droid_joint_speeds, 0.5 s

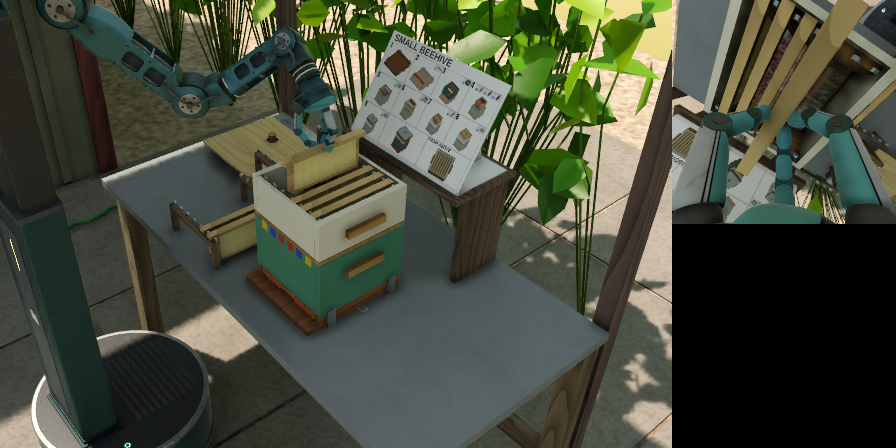R joints 36 40 86 -41 -89 -138, 464 -405 406, 0 -23 -97, 2 97 -23, 18, tips 0 -26 153, 11 6 148, -11 6 149. Torso joints 832. Base. Camera -522 -1620 1360, 52 61 -61, 77 -64 1

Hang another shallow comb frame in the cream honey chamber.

[0.00, -0.16, -0.23, -0.03, 0.30, 0.27, 0.97, 0.000, -0.010, 0.005, 0.013, 0.007, 0.006, -0.013, 0.005, 0.006, 0.000, 0.000, 0.000, 0.000]
